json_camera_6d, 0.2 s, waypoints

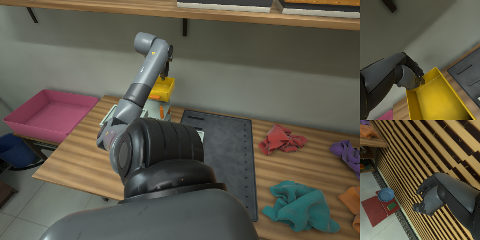R 420 703 -114, -1 69 73, 97 -16 16, 28, tips 17 24 124, 25 69 125, 6 68 125, -13 41 67. L -79 -206 835, -1 70 72, -27 69 -67, 0, tips 16 -41 123, 24 -54 124, 6 -54 124, -13 -42 57. Base. Head 80 45. Camera 750, 0 -70 -71
{"right": {"position": [0.420, 0.703, -0.114], "rotation": [-0.228, -0.709, 0.667, 0.974, -0.162, 0.161], "gripper": 0.028, "thumb": [0.017, 0.024, 0.124], "index": [0.025, 0.069, 0.125], "middle": [0.006, 0.068, 0.125], "ring": [-0.013, 0.041, 0.067]}, "left": {"position": [-0.079, -0.206, 0.835], "rotation": [0.964, 0.195, -0.182, -0.267, 0.689, -0.674], "gripper": 0.000, "thumb": [0.016, -0.041, 0.123], "index": [0.024, -0.054, 0.124], "middle": [0.006, -0.054, 0.124], "ring": [-0.013, -0.042, 0.057]}, "base": [0.000, 0.000, 0.000], "head": [1.401, 0.789]}

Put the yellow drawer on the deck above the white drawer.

{"right": {"position": [0.420, 0.703, -0.115], "rotation": [-0.228, -0.709, 0.667, 0.974, -0.162, 0.161], "gripper": 0.027, "thumb": [0.017, 0.024, 0.123], "index": [0.025, 0.069, 0.125], "middle": [0.006, 0.068, 0.125], "ring": [-0.013, 0.041, 0.066]}, "left": {"position": [-0.115, -0.204, 0.845], "rotation": [0.964, 0.196, -0.179, -0.266, 0.688, -0.675], "gripper": 0.000, "thumb": [0.022, -0.073, 0.106], "index": [0.023, -0.038, 0.116], "middle": [0.006, -0.039, 0.116], "ring": [-0.013, -0.042, 0.057]}, "base": [0.000, 0.000, 0.000], "head": [1.401, 0.789]}
